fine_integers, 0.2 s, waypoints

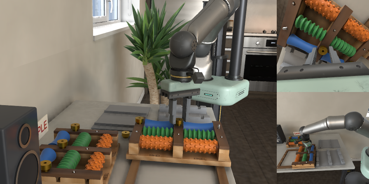R 630 242 94, 0 0 -100, 91 -41 0, 36. Base. Camera 1411 676 409, -77 -58 -26, -61 80 2
62950,24215,9350,-26367,-17061,-21,3562,0,0,0

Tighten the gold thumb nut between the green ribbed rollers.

62955,24207,9359,-21851,-22553,-16,3562,0,8,4
